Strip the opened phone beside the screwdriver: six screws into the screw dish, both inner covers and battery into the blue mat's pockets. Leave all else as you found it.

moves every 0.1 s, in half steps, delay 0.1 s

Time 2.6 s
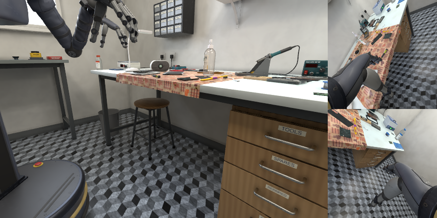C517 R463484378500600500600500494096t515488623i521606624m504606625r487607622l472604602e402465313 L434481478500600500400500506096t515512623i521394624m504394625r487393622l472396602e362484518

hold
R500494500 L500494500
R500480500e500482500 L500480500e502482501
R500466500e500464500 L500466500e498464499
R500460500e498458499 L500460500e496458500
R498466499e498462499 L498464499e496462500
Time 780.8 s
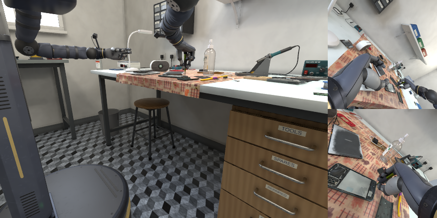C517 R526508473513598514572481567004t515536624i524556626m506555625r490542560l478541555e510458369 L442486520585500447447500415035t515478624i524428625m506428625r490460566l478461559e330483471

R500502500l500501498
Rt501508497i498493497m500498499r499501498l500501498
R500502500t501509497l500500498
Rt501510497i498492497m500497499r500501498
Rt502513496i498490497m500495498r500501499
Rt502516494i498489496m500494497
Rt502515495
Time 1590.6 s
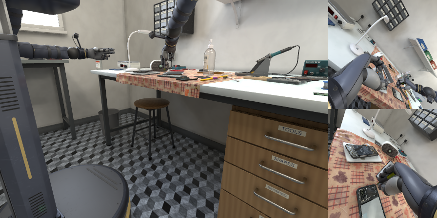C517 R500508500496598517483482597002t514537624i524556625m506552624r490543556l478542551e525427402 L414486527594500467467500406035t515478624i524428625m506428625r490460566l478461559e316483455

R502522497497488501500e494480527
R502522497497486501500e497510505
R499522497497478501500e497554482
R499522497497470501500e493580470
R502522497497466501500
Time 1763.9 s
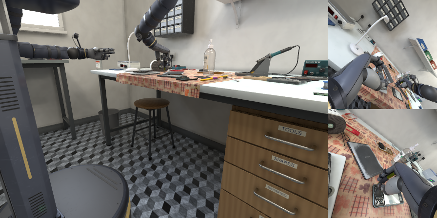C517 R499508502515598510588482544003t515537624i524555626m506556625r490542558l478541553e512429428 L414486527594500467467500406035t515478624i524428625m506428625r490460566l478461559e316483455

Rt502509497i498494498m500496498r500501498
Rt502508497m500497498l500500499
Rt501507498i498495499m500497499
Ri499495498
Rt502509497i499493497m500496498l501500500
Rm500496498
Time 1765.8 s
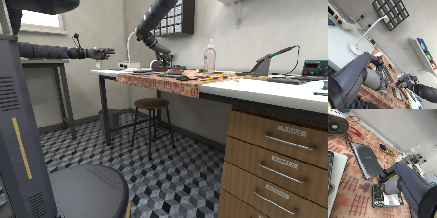C517 R499508502515598511585481549003t515537624i524555626m506556625r490542557l478541552e512428427 L414486527594500467467500406035t515478624i524428625m506428625r490460566l478461559e316483455

R502520497499490502500t500503499m500499499r500499502
R500520496499488502500t500505499m500498499r500499502l501499502
R500518496498488503500t501509497i498494498m500497499l501500501
R500518496496490502500t501513496i498492497m500495498r499501499l500501499
R501520498497492501500r499501498l500501498
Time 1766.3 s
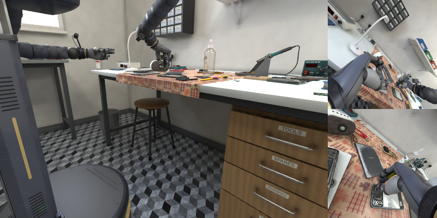C517 R499508502514598512580482558003t516538624i524556626m506556625r490541559l479540554e514427425 L414486527594500467467500406035t515478624i524428625m506428625r490460566l478461559e316483455

R501520498499492502500t500511496
R500518496499492502500r500501498
R500518496499494502500t500510497m500496499l500500499
R501520498498496503500
Ri498493498r500500499
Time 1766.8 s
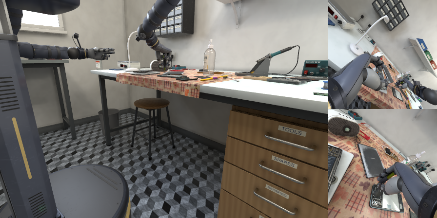C517 R499508502513598513576481562003t515538624i524555626m506556625r490543557l478541551e516426423 L414486527594500467467500406035t515478624i524428625m506428625r490460566l478461559e316483455

Rt500509497m500497498
Rt500508497i498494498
Rt500507498i499495498m500498499
Rt500506498r500500501
Rt500508498i499494498m500497499
Rt500510497i498494498
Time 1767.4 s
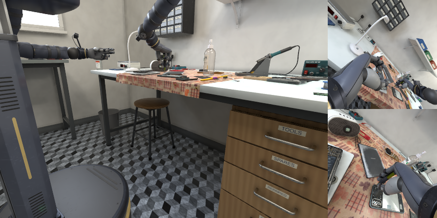C517 R499508502513598513576482563003t515537624i525555626m506556625r490543556l478541551e516426423 L414486527594500467467500406035t515478624i524428625m506428625r490460566l478461559e316483455

Rr500500499
Rt500509497
hold
Rt500508498
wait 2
R500520496497496501500t500507498i499495498m500498499
R500520496497492501500t500506498r500500501l501500501
R500520496499488502500t500505499i499496499r500500502
R502520497499484502500t500504499m501499500r500499502l501500502
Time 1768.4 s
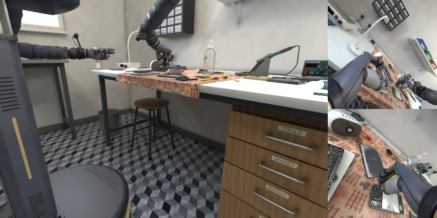C517 R499508502513598513573481566003t515537624i524556626m506556625r490543557l478541551e516426423 L414486527594500467467500406035t515478624i524428625m506428625r490460566l478461559e316483455

R502520497497482501500t500505498i499495498m501498499r500499502
R502520497496480502500t500505498i499496498e508494488
R500520496498476503500t500504499m500499500l500499501e510492485
R500518496499472502500t500506499m500498500r500500501l500499502
R500518496499472502500t500510497i498494498m500496499l500500501
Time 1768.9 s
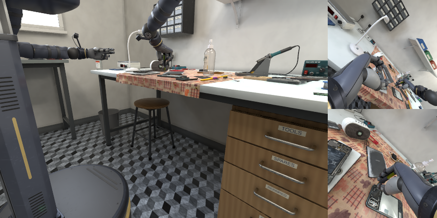C517 R499508502510598516559482579004t515537624i525556626m506556625r490542559l478541553e519423419 L414486527594500467467500406035t515478624i524428625m506428625r490460566l478461559e316483455

R500520496497472501500t501512496i498493498m500495498r500501499l500501499
R502520497497474501500t500510496i498494498m500496498r500501497
R502518497498478503500t500507497m500497498l500501498
R502520497498480503500t500506498i499495498m500498499
R500520496499484502500t500507498
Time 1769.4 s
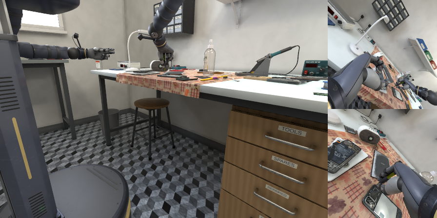C517 R499508502506598517539482590004t515537624i524555626m506556625r490543557l478542552e522421414 L414486527594500467467500406035t515478624i524428625m506428625r490460566l478461559e316483455

R500518496497488501500t501512496i498494498m500496498e501498498
R499520497497490501500t501515495i498492497m500495497e500500500
Rt501514495l501500499e499502502
Rm500495498r500500499
hold
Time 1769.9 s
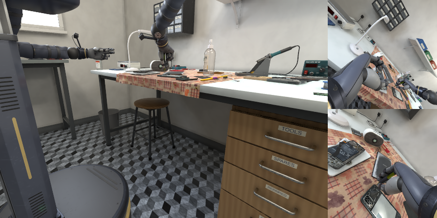C517 R499508502505598518531481593003t515538624i525555625m506556624r490543557l478542552e522419413 L414486527594500467467500406035t515478624i524428625m506428625r490460566l478461559e316483455

hold
hold
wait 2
R499518497498494503500t501512496i498493498
R499518497498490503500
R499520497497488501500
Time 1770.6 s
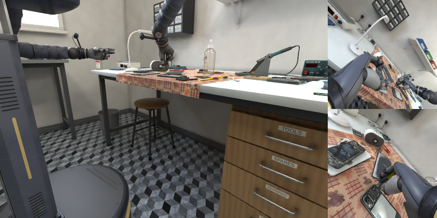C517 R499508502504598518528482594003t515537624i525555626m506556625r490543556l479542551e522419413 L414486527594500467467500406035t515478624i524428625m506428625r490460566l478461559e316483455

R499518497497486501500t501511496m500496498
R500518496497482501500t501510497i498494498
R502520497499480502500t501509497i498495498m500497499
R502520497498476503500
R500518496496472502500
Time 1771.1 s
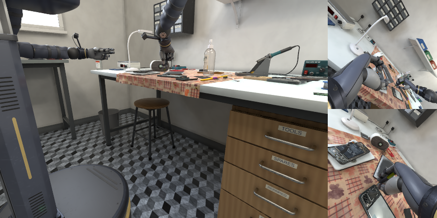C517 R500508502502598518513481597003t516537624i524555626m506556625r490543556l479542551e523417411 L414486527594500467467500406035t515478624i524428625m506428625r490460566l478461559e316483455

R499520497497472501500t500508498
R499520497499472502500i498493498
R500518496499474502500t499509497
R500520496497478501500
R499520497496480502500t498508498i499494498m500498499
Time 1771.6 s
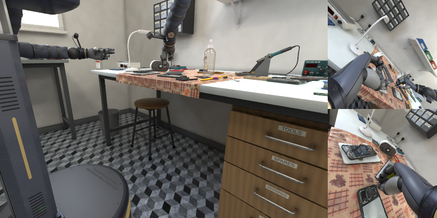C517 R500508502498598518489481598004t517537624i524556626m506555625r490543556l479542551e523415411 L414486527594500467467500406035t515478624i524428625m506428625r490460566l478461559e316483455

R500520496496482502500t498506498i499495498m500499499r499500501l500500501
R502520497497486501500m500498499
R502520497497490501500t500505498i499497498r500500502l500499502
Rt500506498i499496499m500497499r500499502
Rt500510497i498494498m500495498r500500501
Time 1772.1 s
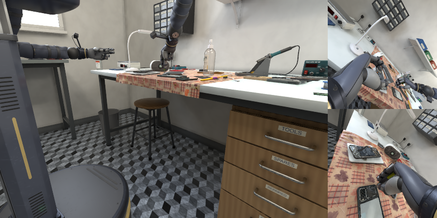C517 R500508502495598517476482596004t516537624i524555626m506557625r490542558l478541553e523413413 L414486527594500467467500406035t515478624i524428625m506428625r490460566l478461559e316483455

Rt500514495i498492497m499493497r500500499l501500499
Rr500501498
Rt500513496l500501498
hold
Rr500501499
hold
Rt500511497i498494498m500495498
Rt500510497
Rt500509497m501496498
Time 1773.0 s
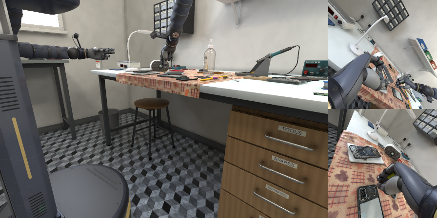C517 R500508501495598517476482596003t516537624i524555626m505556625r490543556l478542551e523413413 L414486527594500467467500406035t515478624i524428625m506428625r490460566l478461559e316483455

Rt500507497i499495498m501497498
Rt499506498m500497499r500499500
R501518498t499505499i499496499m500497499r500499501l501499501
R499514497t500509497i498494498m500495498
R499510497t500512496i498493498m500494497l501500501
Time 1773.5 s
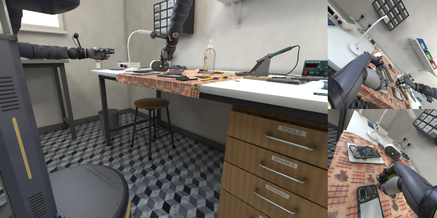C517 R500508502495598517476482596004t515537624i524555626m506557625r490542557l478541551e523413413 L414486527594500467467500406035t515478624i524428625m506428625r490460566l478461559e316483455

R500506500t500510497i498494498m500495498r500501499l500501500
R500502500t500508497m500496498l500501499
R498498499500500500500t500507498i499495498
R498496499t499506498i499496498
R500496500t499504499i499497499m500498499r500499501l501499501
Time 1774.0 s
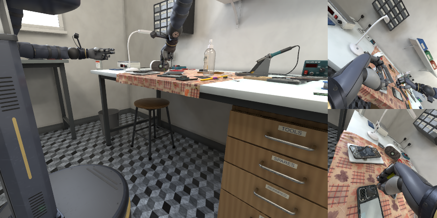C517 R499508501495599516476483596004t515537624i524555626m507557625r490543556l478542551e523412413 L415486528594500467467500406035t515478624i524428625m506428625r490460566l478461559e316483455

Rr500499503l501499502
Rt500506498m499497498l501499503
hold
Rr500499501l500500501
Rm500496499
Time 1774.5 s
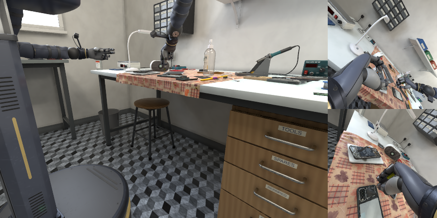C517 R500508502495599516476483596005t515536624i524555626m506557625r490542559l479541554e523412413 L415486528594500467467500406035t515478624i524428625m506428625r490460566l478461559e316483455

Rt501509497i499496498m500495498r500500499l500500499
Ri499495498r499501498
Rl500501498
Rr500501498
hold
Rt501509497l500500499
Rr500500499
R500500500500502500500
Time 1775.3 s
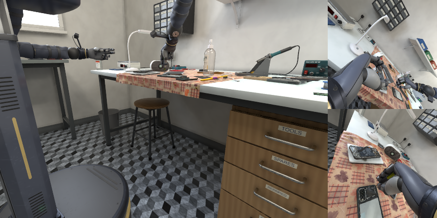C517 R500508502495599516476483596004t515537624i524555626m506557625r490543557l478542551e523412413 L415486528594500467467500406035t515478624i524428625m506428625r490460566l478461559e316483455

R500500500500516500500
R500498500502530501500
R497498501502536501500
R497500501500536500500e500510500
R499500502500536500500
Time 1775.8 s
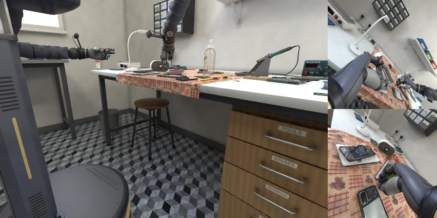C517 R500507502498598518499482598004t515537624i524555626m506557625r490543556l478541551e523414411 L415486528594500467467500406035t515478624i524428625m506428625r490460566l478461559e316483455

R499500502500536500500
R497500501500536500500
R497500501502536501500e493512515
R499500502502538501500
R498500503500536500500
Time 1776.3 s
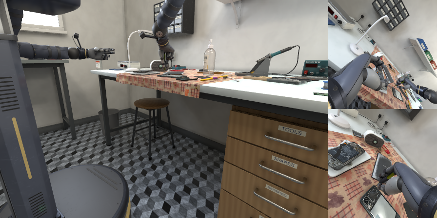C517 R499507502504598518533482593004t515537624i524555626m506557625r490543556l478541551e522417413 L415486528594500467467500406035t515478624i524428625m506428625r490460566l478461559e316483456

R499500502500536500500m500494497
R499500502500536500500
R497500501500536500500
R499500502500536500500e482512529
R498500503500536500500
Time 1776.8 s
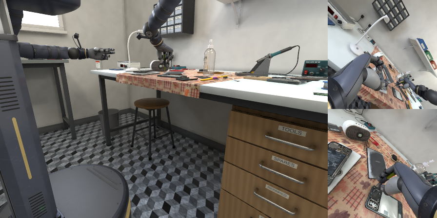C517 R499507503509598516563482576004t515537624i524555626m506556625r490543556l478541551e519422419 L415486528594500467467500406035t515478624i524428625m506428625r490460566l478461559e316483456

R498500503500534500500
R499500502500522500500
hold
hold
R498500499
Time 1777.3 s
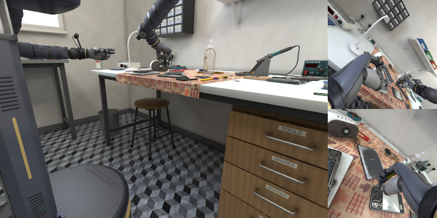C517 R499507503512598514577482561004t515537624i524555626m506556625r490543556l478541551e516424424 L415486528594500467467500406035t515478624i524428625m506428625r490460566l478461559e316483455

hold
hold
R500500500
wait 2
R501500498500484500500
R502500497500468500500e518484476
R503500495500464500500
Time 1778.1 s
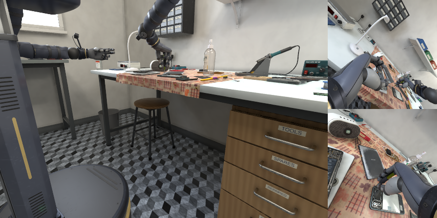C517 R499507503512598514573482565004t515537624i524555626m506556625r490543556l478541551e516424423 L415486528594500467467500406035t515478624i524428625m506428625r490460566l478461559e316483455

R502500497500464500500
R502500497500464500500
R502500497502464501500e516484472
R502500497502464501500
R502500497500466500500
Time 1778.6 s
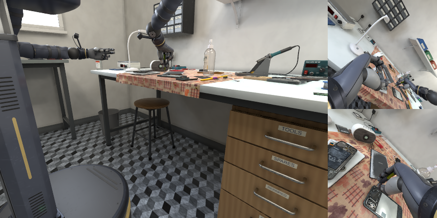C517 R499507502506598518547482587004t515537624i524555626m506556625r490543556l478541551e521420415 L415486528594500467467500406035t515478624i524428625m506428625r490460566l478461559e316483455

R501502498500474500500
R500502500500484500500
R500502500
R501500498500498500500
Rt500510497i499496499m500494497
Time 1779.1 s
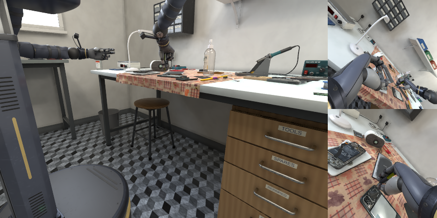C517 R499508502503598518528482594004t515537624i524555626m506556625r490543556l478541551e523418412 L415486528594500467467500406035t515478624i524428625m506428625r490460566l478461559e317483455

R500500500
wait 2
Rt500509498i499497499
Rt500508498m500495497
hold
Rt500506498m500496498r500500501l501500501
Rt500505498i500498499m499497499r500499502
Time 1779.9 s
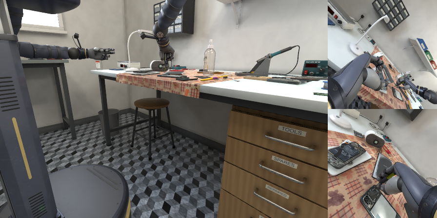C517 R499508502502598518527482594004t515536625i524555626m507557625r490543556l478541551e523418412 L415486528594500467467500406035t515478624i524428625m506428625r490460566l478461559e317483455

Rl501499502
Rr500499502l500499502
Rt500507498i499497499m500496498
Rt500510497i499496498m500495497r499500500
Rt500511497m500494497r499501498l500501499
R500502500i499495499l501501498
R500504500t501512496m500494497r500501498
Rt501511496r500501498l500501498
hold
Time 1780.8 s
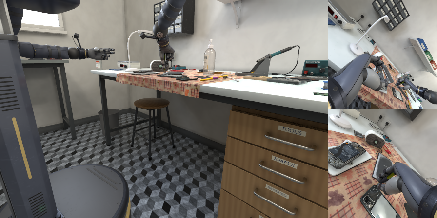C517 R499508502502598519527481594004t515537624i524555626m506556625r490542557l479541552e523418412 L415486528594500467467500406035t515478624i524428625m506428625r490460566l478461559e317483455

Rt501510497
hold
Rt500509498i499497499m500495498
Rt500508498
Rt500507498i499498499m500496498r500500501l501499501
Rt500506498r500499502
Rt500504499i499498499m500497499r500499503l501499502
Rm500498499r500499503l501499503
Rm500497499r500499503
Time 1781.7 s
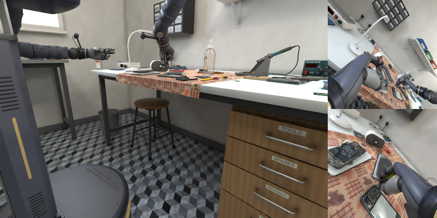C517 R499508502503598519527481594004t515536625i524555626m506557625r490542558l478541552e523418412 L415486528594500467467500406035t515478624i524428625m506428625r490460566l478461559e317483455

hold
Rl500500501
hold
R500502500m500498499r500500501l500500501
R501498498
hold
Rt501504499i500498499r500500501l501500501
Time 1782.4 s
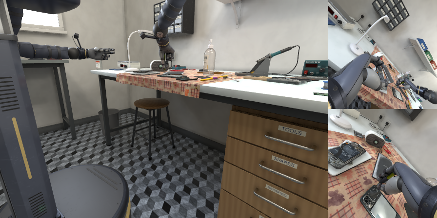C517 R499508502502598518528482594005t515536625i524555626m506557625r490541561l478540555e523418412 L415486528594500467467500406035t515478624i524428625m506428625r490460566l478461559e317483455

R500498500
hold
R500502500t500505498m500497498
R500506500m500496498r500500499
Rl500500499
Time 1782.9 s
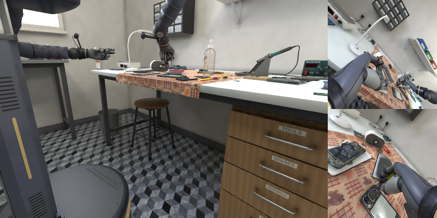C517 R500508502502598519527482594005t516536624i525555626m506557625r490541562l479540556e523418412 L415486528594500467467500406035t515478624i524428625m506428625r490460566l478461559e317483455

R500504500t500508498i499496499m500496498r500500498
Rt501512496i498494498m499494497r500500497l500500498
Rt501516494i498493497m499492496l500501498
Rr500501497l500501498
Rt501515495i498493498l500501498
Rt502516494m500492496r500501498l500501498
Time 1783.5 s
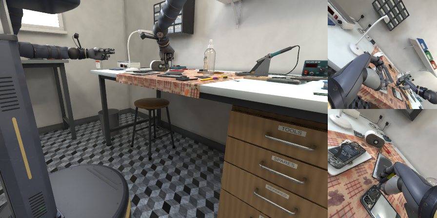C517 R499508502502598519527481594003t516538624i524555625m506556624r490542558l478541553e523419412 L415486528594500467467500406035t515478624i524428625m506428625r490460566l478461559e317483455

Rt502517494i498492497m500491496r500501498
Rt501516494m500492496
Rt501514495i498494497m500493497
Rt501513496i498495498
hold
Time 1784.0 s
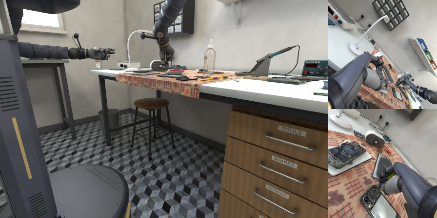C517 R499508502502598519527481594003t516537624i524555625m506556625r490543556l478542551e523419412 L415486528594500467467500406035t515478624i524428625m506428625r490460566l478461559e317483455

Ri499494498
Rt501512496
R500500500i499495498m500494497
R500498500t501510497
Rt500508497i499497499m500495498
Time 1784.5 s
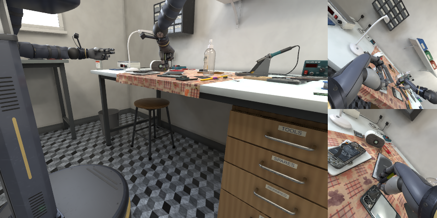C517 R499508502502598518527482594004t516537624i524555625m506557625r490543556l478542551e523418412 L415486528594500467467500406035t515478624i524428625m506428625r490460566l478461559e317483455

R501498498t500507498m499496498
Rr500500501l501499501
R500500500
R499504502m500495498e497498508
R500506500
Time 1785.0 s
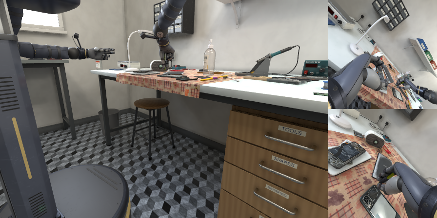C517 R500508502502598518528482594004t516537624i524555626m506557625r490543557l478541552e523418411 L415486528594500467467500406035t515478624i524428625m506428625r490460566l478461559e317483455

hold
Rt500509497
Rl500501499
Rr500500499
hold
Rt500509497i499496499m500494497
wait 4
R500502500t500508498i499497499m500495498
R500498500
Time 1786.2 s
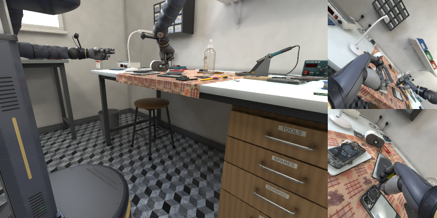C517 R500508502503598519527481594004t516537624i524555626m506556625r490543556l478542551e523418412 L415486528594500467467500406035t515478624i524428625m506428625r490460566l478461559e316483455

hold
Rt500505498i499498499m500497498r500500501l501499501
Rr500499502l501499502
Rr500499503
R500502500t500506498l500499502
R500506500t500510497i499495499m499494498
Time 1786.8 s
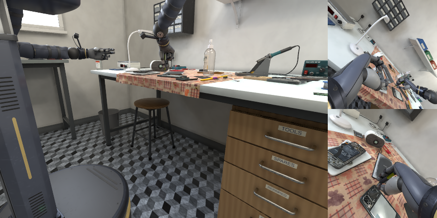C517 R500508502502598518527482594005t516536624i524556626m506557625r490542559l479541553e523418412 L415486528594500467467500406035t515478624i524428625m506428625r490460566l478461559e316483455

Rt501512496i499494498m499493497r499501499l500500499
Rt501514496i499494498r499501498
Rm500493497r500501497l500501498
Rt501514495l500501498
Rt501513495m500494497
Rt500510496i499496498m500495497
Rt500508498i499497499m500496498
Rm500495498
Rt500512496i498495498m500493497
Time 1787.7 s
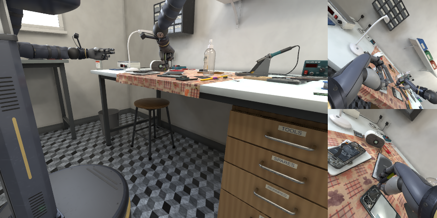C517 R500508502503598519527481594004t516537624i524555626m506556625r490543556l478541551e523418412 L415486528594500467467500406035t515478624i524428625m506428625r490460566l478461559e316483455

hold
Rt500510496i499496498m500494497
Rt500509497i499496499m500495498
Rt500510497m500494497
Rt501514495i498494498m499492496
R501500498
R501498498t500513496i499495498m499493497
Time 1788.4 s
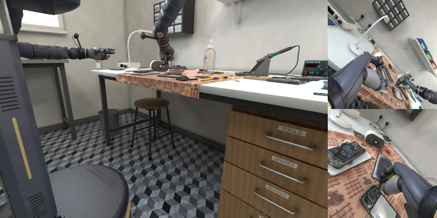C517 R500508502503598519527481594003t516537624i524555626m506556625r490543556l478541551e523418412 L415486528594500467467500406035t515478624i524428625m506428625r490460566l478461559e316483455

R500498500t500510497m500494498
Rt500509498i499496499m500495498
Rt500508497i499497499
hold
R500502500t500506498m500497498r500500501l501500501
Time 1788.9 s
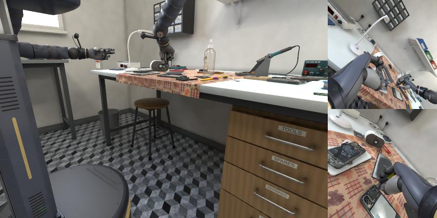C517 R500508502502598518528482594004t516537624i524555626m506556625r490543556l478541551e523418412 L415486528594500467467500406035t515478624i524428625m506428625r490460566l478461559e316483455

R500506500t500505498i500497499r500499502l501499502
Rt500507498i499497499m500496498
Rt500509497i499496499m500495498
Rt500513496i498495498m500493497r499501499l500501499
Rt501515495i498493497m500492496r499501498
hold
Ri499494498l500500499
